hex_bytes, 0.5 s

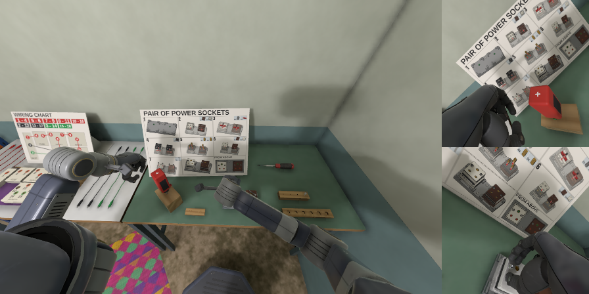R 27 623 333, 4 100 -2, 13 2 99, 20, tips 15 30 124, 24 64 126, 7 65 125, -10 40 66, -21 39 60. L -309 470 324, 0 100 0, -17 0 -99, 4, tips 17 -33 107, 18 -61 108, 6 -43 74, -10 -40 66, -21 -39 60. Base. Camera 692, 0 70 71, 100 0 0

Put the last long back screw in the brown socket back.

7F57FA704800800800BF48008008008007F27F8800800800800800800800800800800800800800800800F4C800800800800800800800800800800800800800800800800800800
